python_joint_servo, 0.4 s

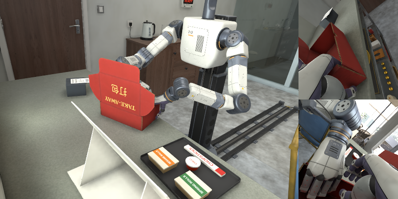R joints 61 -5 -43 46 86 -76 -68, 602 139 906, -6 30 -95, -16 94 31, 27, tips 15 26 125, 21 68 125, 4 68 125, -13 69 122, -28 70 109. L joints 25 29 -25 101 60 -74 -42, 536 136 822, 15 -3 -99, -33 94 -8, 10, tips 17 -33 123, 20 -58 124, 4 -59 125, -13 -57 121, -28 -58 109. Torso joints 676. Base. Camera 1162 823 1366, -58 -69 -44, -78 62 6
right.servo_j([1.071, -0.085, -0.754, 0.805, 1.498, -1.329, -1.191])
right.gripper.move(0.027)
right.move_thumb(0.015, 0.026, 0.125)
right.move_index(0.021, 0.068, 0.125)
right.move_middle(0.004, 0.068, 0.125)
right.move_ring(-0.013, 0.069, 0.122)
right.move_little(-0.028, 0.070, 0.109)
left.servo_j([0.440, 0.511, -0.439, 1.767, 1.053, -1.295, -0.741])
left.gripper.move(0.010)
left.move_thumb(0.017, -0.033, 0.123)
left.move_index(0.020, -0.058, 0.124)
left.move_middle(0.004, -0.059, 0.125)
left.move_ring(-0.013, -0.057, 0.121)
left.move_little(-0.028, -0.058, 0.109)
torso.move(0.676)
base.move(0.000, 0.000, 0.000)

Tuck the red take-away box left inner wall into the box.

right.servo_j([1.068, -0.085, -0.755, 0.805, 1.496, -1.327, -1.192])
left.servo_j([0.437, 0.513, -0.438, 1.775, 1.052, -1.296, -0.736])
left.gripper.move(0.008)
left.move_thumb(0.017, -0.033, 0.124)
left.move_index(0.021, -0.057, 0.125)
left.move_middle(0.004, -0.057, 0.125)
left.move_ring(-0.012, -0.055, 0.121)
left.move_little(-0.028, -0.055, 0.109)
